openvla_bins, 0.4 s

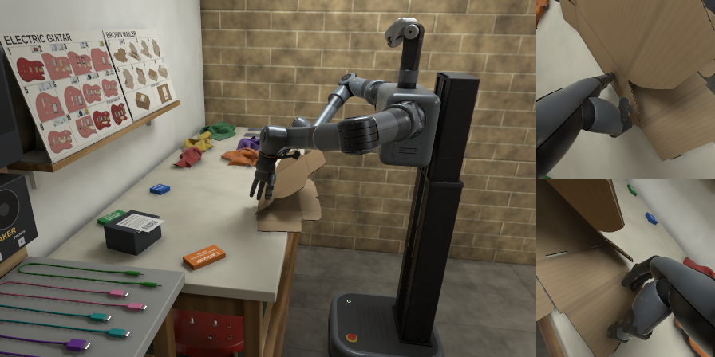R 47 -31 1742, -2 93 36, -93 11 -36, 68, tips 16 3 123, 27 86 125, 6 89 124, -16 89 121. L -16 73 1337, -19 97 -18, 11 -16 -98, 63, tips 35 -70 100, 34 -146 93, 6 -154 101, -22 -144 97. Base. Camera 1465, 2 -93 -37

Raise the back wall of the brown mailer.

128 128 128 128 128 128 140 128 125 128 128 130 128 128 130 129 128 128 128 130 132 132 114 131 141 173 128 128 128 128 127 126 128 128 128 128 128 128 128 128 128
